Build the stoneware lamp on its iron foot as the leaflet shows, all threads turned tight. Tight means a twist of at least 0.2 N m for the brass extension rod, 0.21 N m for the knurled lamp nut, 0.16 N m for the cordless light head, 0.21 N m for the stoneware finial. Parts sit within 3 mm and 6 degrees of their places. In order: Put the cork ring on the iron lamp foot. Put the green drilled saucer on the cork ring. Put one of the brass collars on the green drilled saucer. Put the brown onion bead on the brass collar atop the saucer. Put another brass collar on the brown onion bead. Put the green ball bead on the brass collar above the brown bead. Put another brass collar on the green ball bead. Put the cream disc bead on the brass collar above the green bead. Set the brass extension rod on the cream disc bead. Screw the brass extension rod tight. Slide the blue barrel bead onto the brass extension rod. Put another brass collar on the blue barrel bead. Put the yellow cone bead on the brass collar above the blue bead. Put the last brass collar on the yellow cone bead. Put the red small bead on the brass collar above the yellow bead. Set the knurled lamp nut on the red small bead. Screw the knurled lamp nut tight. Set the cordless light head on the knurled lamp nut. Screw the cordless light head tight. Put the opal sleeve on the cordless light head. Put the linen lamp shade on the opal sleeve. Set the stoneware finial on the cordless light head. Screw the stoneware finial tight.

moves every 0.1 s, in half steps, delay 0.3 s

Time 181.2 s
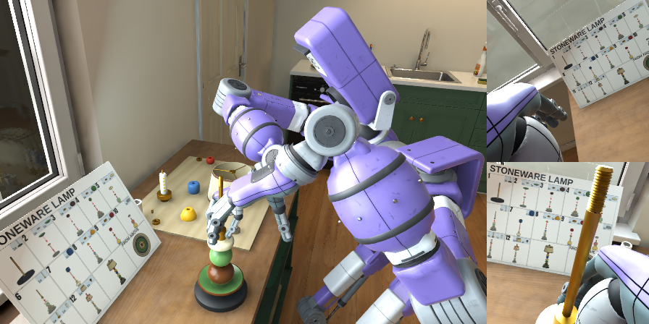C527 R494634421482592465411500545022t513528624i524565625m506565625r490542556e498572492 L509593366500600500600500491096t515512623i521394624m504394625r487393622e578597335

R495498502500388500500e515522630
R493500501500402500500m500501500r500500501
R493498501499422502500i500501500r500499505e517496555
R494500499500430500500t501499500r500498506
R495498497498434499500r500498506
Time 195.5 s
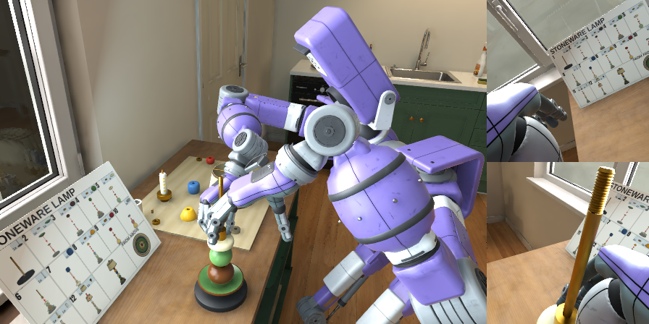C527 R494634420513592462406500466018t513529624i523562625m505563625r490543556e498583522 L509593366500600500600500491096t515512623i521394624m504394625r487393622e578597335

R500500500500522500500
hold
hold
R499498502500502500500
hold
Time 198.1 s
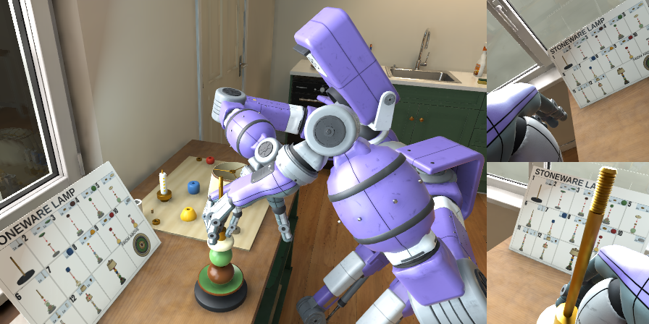C527 R494634420492592461402500521017t513530624i524561625m508564625r490543556e495581503 L509593366500600500600500491096t515512623i521394624m504394625r487393622e578597335

R500500500500516500500
R500500500500530500500e500494463
R501500498500522500500
R500500500
hold
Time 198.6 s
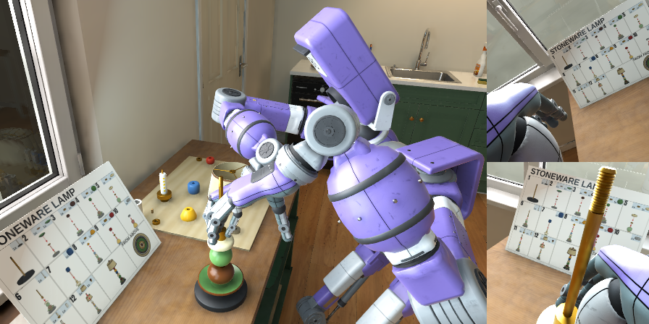C527 R494634420490592462403500525017t514530624i524561625m505563625r490543556e495581501 L509593366500600500600500491096t515512623i521394624m504394625r487393622e578597335

hold
hold
R500500500500518500500
R503500499500530500500
R503500499500524500500
R500500500
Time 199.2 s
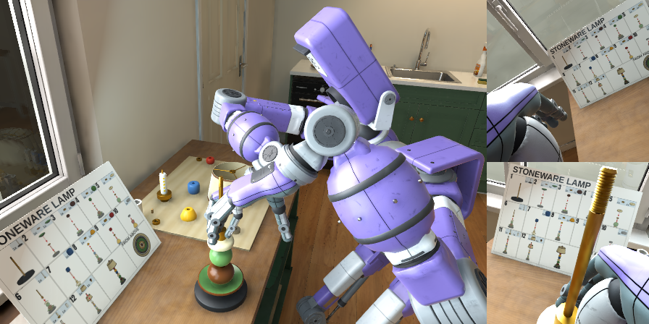C527 R494634420486592463406500534017t514530624i524561625m505563625r490543556e495580497 L509593366500600500600500491096t515512623i521394624m504394625r487393622e578597335

hold
Rt511528489i497489496
hold
hold
hold
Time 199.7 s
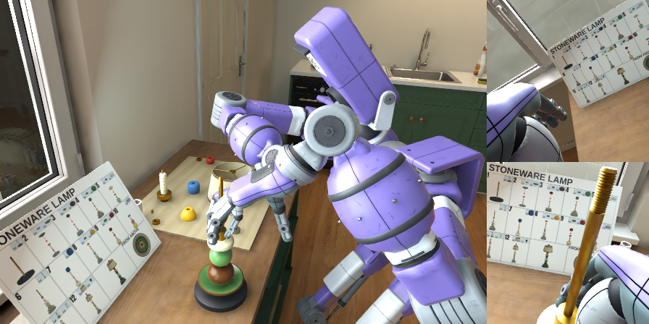C527 R494634420481592465412500547017t513530624i524561625m505563625r490543556e495581492 L509593366500600500600500491096t515512623i521394624m504394625r487393622e578597335

hold
R499500502
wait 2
R497500501500500500500t506514496i499494498m501492497
R497500501500498500500t499500500i500499500m500499500
R499500502498494499500t500499500i500501500m500501500
R497500501498482499500t501499500i500502500m499502500
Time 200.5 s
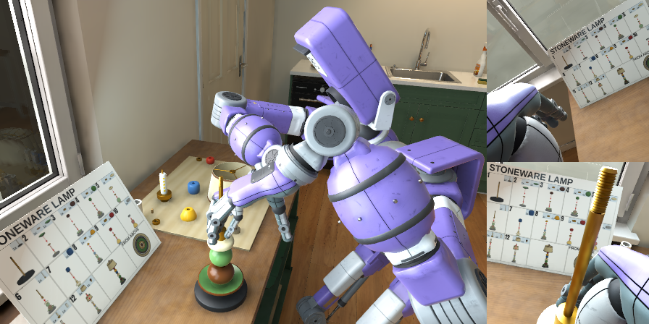C527 R494634420481592465412500547017t513530624i523561625m505563625r490543556e495581492 L509593366500600500600500491096t515512623i521394624m504394625r487393622e578597335

R495500502500444500500t501499500i500502500m500502500e499494575
R495500502500406500500t501499500i500503500m500503500
R494500503500390500500t501495500i500507500m501506500r500498504e514512639
R493498501499394502500t501495500m501504500r500499505
R494498499499406502500m501503500r500499505e522498579
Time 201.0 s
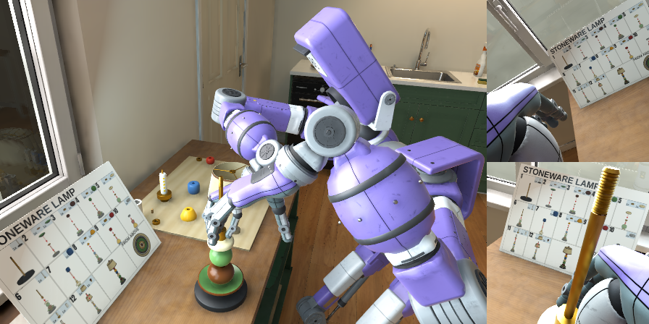C527 R493634420493592462402500518023t513526624i523564625m505566625r490543556e495581500 L509593366500600500600500491096t515512623i521394624m504394625r487393622e578597335

R497498498498418499500t501499500r500499506
R497496498498428499500t501501500
R495498497497432501500r500499504
R494498494497432501500
R495498493498432499500e486552476
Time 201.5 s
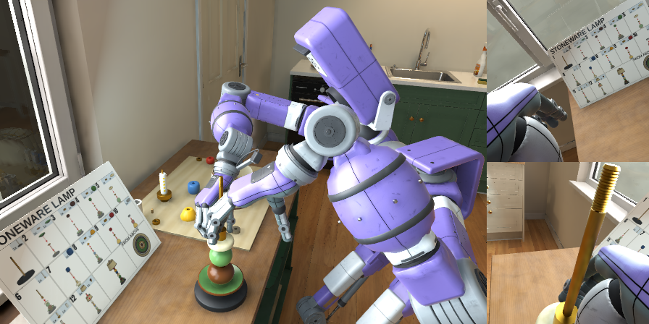C527 R493634421525592471424501435034t515522624i523570625m506571625r490541563e499582525 L509593366500600500600500491096t515512623i521394624m504394625r487393622e578597335

R498498495500432500500e482580462
R500502496500416500500e481588432
R500502496500398500500
R501500494498422499500
R502500497500468500500
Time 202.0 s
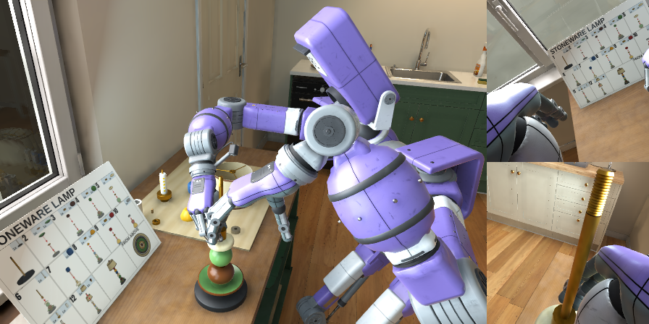C527 R493634420538592492478500402033t515523624i523570625m506571625r490540566e497592522 L509593366500600500600500491096t515512623i521394624m504394625r487393622e578597335

hold
hold
hold
R499500497
Rt500501500i500498500m501499500
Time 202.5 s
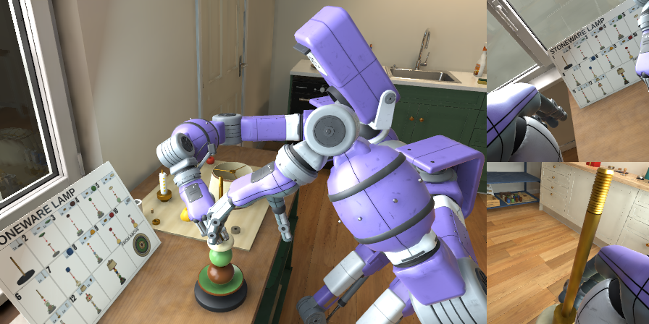C527 R493634420538592508522499402033t515523624i523570625m506571625r490540566e494601506 L509593366500600500600500491096t515512623i521394624m504394625r487393622e578597335

Rt500505500i500495500m501495500
Ri500495500
Rt500504500i500495500m500495500
Rt500504500i500495500m500495500
Rt500499500i500495500m500495500
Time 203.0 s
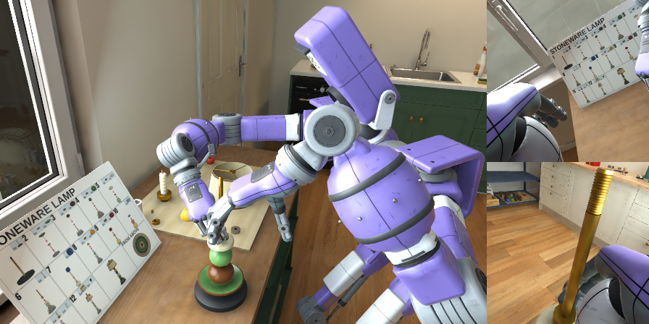C527 R493634420538592508522500402027t515526624i523567625m507568625r490540566e494600506 L509593366500600500600500491096t515512623i521394624m504394625r487393622e578597335

Ri500499500m500495500
Rt500509498i499496499m499497499
Rt502521494i499491497m499493496r500500497
Rt502525492i499489496m499491495
Rt502521493m500492496r500500497
Rt502521493i498489496m500491496r500500497
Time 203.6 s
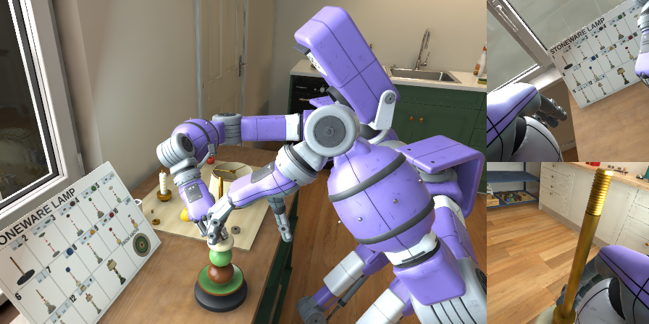C527 R493634420538592508522500402020t515528624i523562626m506562626r490540566e494600506 L509593366500600500600500491096t515512623i521394624m504394625r487393622e578597335

hold
Rt502522493r500500497
R500500500500502500500i498488496m499490496r500501497
R499500502500534500500t502523492
R498500503500572500500t502524492r500501498
R501500503498562499500t504527490i497487495m500489495r500501498e511484566
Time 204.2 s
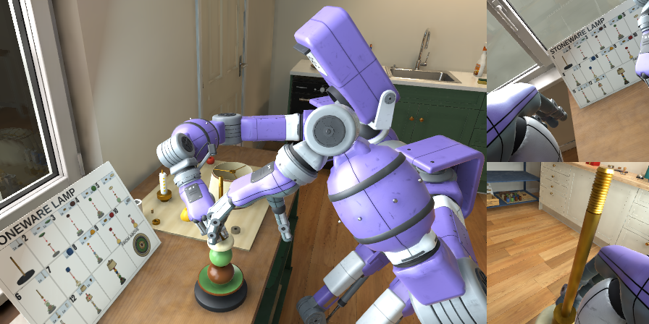C527 R493634420538592508522500402018t515529624i524562625m506562625r490540560e494600506 L509593366500600500600500491096t515512623i521394624m504394625r487393622e578597335

R500500500t507528490i497486495m500487495
Rt510527490m500486494r500501499
Rt511527490r500501499
hold
hold
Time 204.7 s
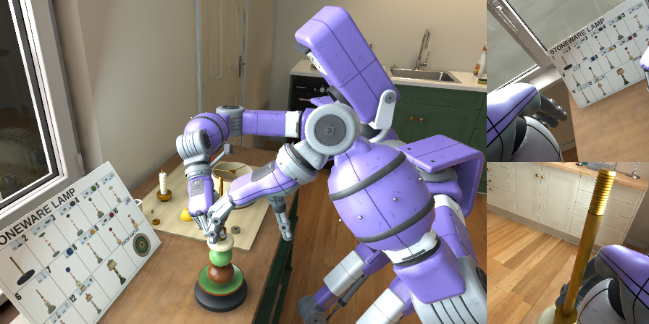C527 R493634420538592494484500401017t510530623i525561625m506563625r490542557e496598518 L509593366500600500600500491096t515512623i521394624m504394625r487393622e579597335

R501500498500522500500
R503500499500540500500t511528490i496485494
R503500499498530499500
Rt513528489
hold
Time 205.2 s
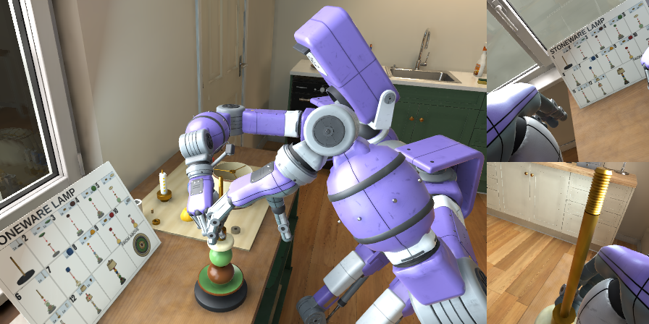C527 R493634420537592490474500404016t511530624i525561626m506561625r490543556e496597520 L509593366500600500600500491096t515512623i521394624m504394625r487393622e578597335

Rt515528489i497484494
hold
Rt516528490
R504502497500504500500
R504502497500516500500t517528489i496484493
R503502499500526500500
R504502497500520500500
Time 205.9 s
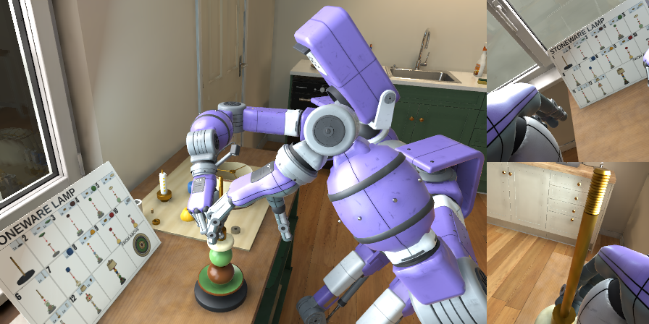C527 R493634420537592486466500406016t510530623i525561626m506561625r490543556e497596523 L509593366500600500600500491096t515512623i521394624m504394625r487393622e578597335

Rt518528489
hold
R505502496500502500500
hold
hold
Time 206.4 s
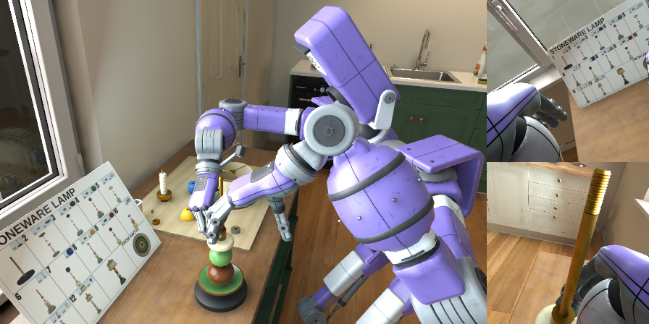C527 R492634421534592481453499412016t510530624i524562625m506561625r490543556e498595525 L509593366500600500600500491096t515512623i521394624m504394625r487393622e578597335

Rt513522493i497487496m499491496
R505502496500496500500t505508499i499495499m500497499
R506502494500492500500t500499500i500501500m500501500
R506502494501484498500t500499500m500502500
R503502495501456498500t501499500i500502500m500502500
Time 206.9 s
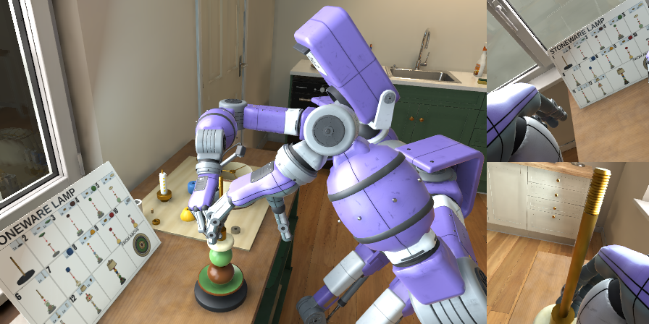C527 R492634421534592481453499412017t510530624i524562626m506561625r490543556e498595525 L509593366500600500600500491096t515512623i521394624m504394625r487393622e578597335

R501502494500428500500t502499500i500503500m500503500
R501502494500416500500t503496500i500506500m500506500r500499502e483520424
R501500494500420500500t504494500i500506500m500508500r500499505
R502498497500450500500t504496500m500506500r500497506
R501498498500484500500t503499500m500502500r500498506
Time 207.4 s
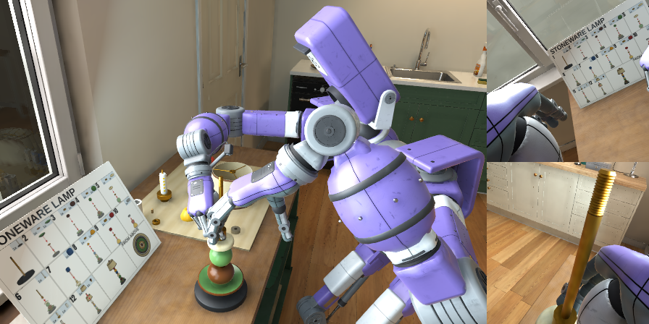C527 R493634420538592496492500400024t510526624i524565626m506564625r490543556e496598518 L509593366500600500600500491096t515512623i521394624m504394625r487393622e579597335

R499500502r500499505
hold
Rr500500502
hold
Rt500502500i500496499m500498500
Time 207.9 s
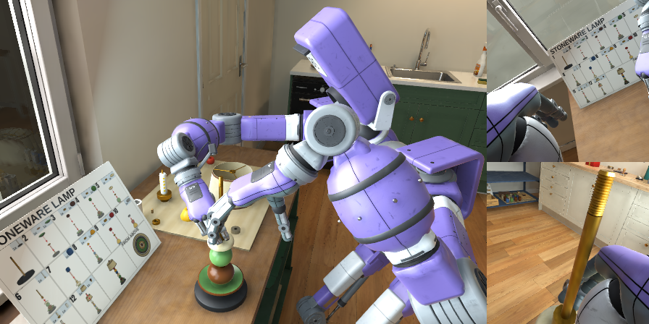C527 R493634420538592508522499402033t515522624i524570626m506571625r490540564e494600506 L509593366500600500600500491096t515512623i521394624m504394625r487393622e578597335

Rt500504500i500494499m500496500
Ri500495500m500496500
Rt500503500i500496500m500496500
Rt500503500i500496500m500496500
Rt500499500i500495500m500496500
Ri500498500m500496500
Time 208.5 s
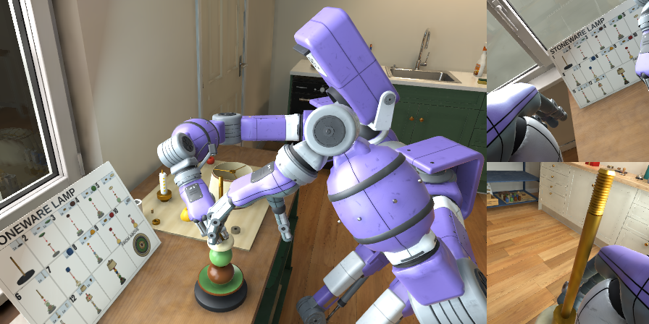C527 R493634420538592508522500402026t515526624i524565625m506567625r490540566e494600507 L509593366500600500600500491096t515512623i521394624m504394625r487393622e578597335

Rt500498500i500501500m500495500
Rt501505499i499497499m500498499
Rt502516497i498492498m500494497r500501498
Rt502517496i498491498r500500497
Rt501517495i499491497m500492496r500500497
Rt501518494i499490496r500500497
Rt501518495r500500497
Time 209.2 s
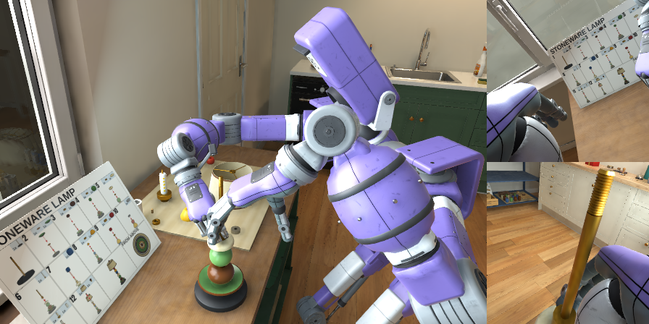C527 R493634420538592508522500402020t515527624i524562625m506562625r490540565e494600506 L509593366500600500600500491096t515512623i521394624m504394625r487393622e578597335

R500500500500506500500r500500497
R501500503500542500500r500501497
R502500505500574500500e513484583
R502498505498556499500i498491497m499493497r500501498
Rt507520494i498490497m499490496r500501498
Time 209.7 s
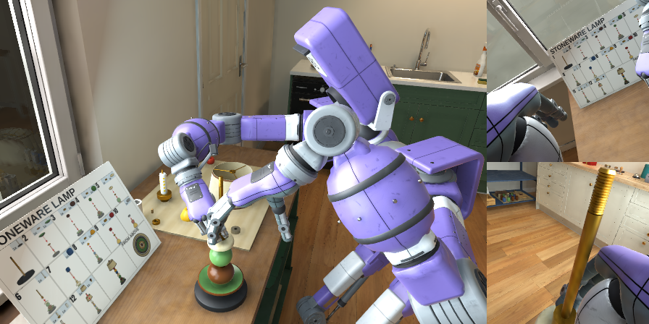C527 R493634420538592506516500401018t515528624i524560625m506561624r490540560e494600507 L509593366500600500600500491096t515512623i521394624m504394625r487393622e578597335

Rt509521493i497488496m499486494
Rt510524492i497487495m499485494r500501499
Rt510524491m499486494r500501499
Rt511524491
R498500499500504500500i497486495
R498500499500518500500
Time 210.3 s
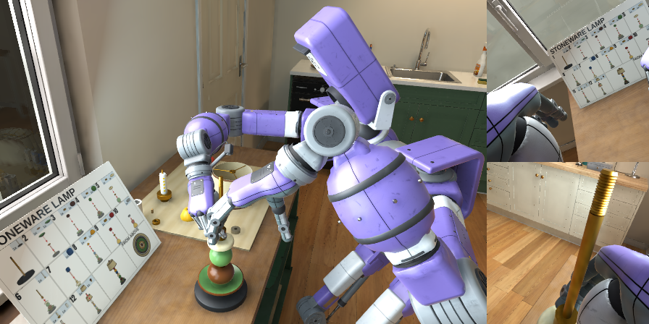C527 R493634420538592494485500401017t510530623i524560625m506563625r490543556e496598519 L509593366500600500600500491096t515512623i521394624m504394625r487393622e578597335

R500500500500528500500
R500500500500520500500t512525491
hold
R498500499498504499500t515525491
hold
